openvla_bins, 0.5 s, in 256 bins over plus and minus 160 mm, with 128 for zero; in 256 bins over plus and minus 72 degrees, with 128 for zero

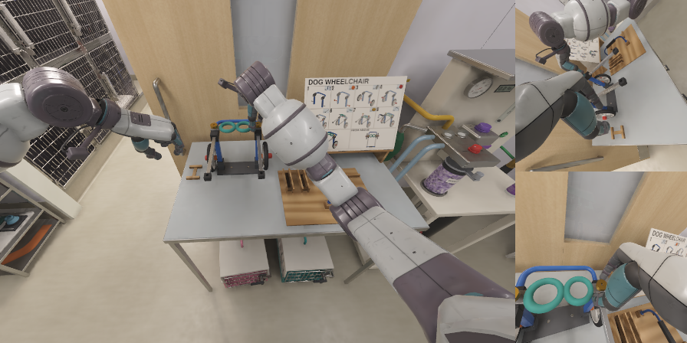R -3 -187 736, -14 56 82, 48 -68 55, 20, tips 21 30 153, 22 86 155, 9 54 92. L -269 -56 564, -13 41 91, -93 28 -25, 18, tips 21 -31 153, 23 -85 155, 8 -54 93. Head -3 47. Camera 1537, 0 -68 -73

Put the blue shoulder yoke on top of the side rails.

143 112 97 128 121 102 46 128 127 128 128 129 128 128 128 128 128 128 128 128 128 128 39 128 128 128 128 128 128 128 128 128 128 128
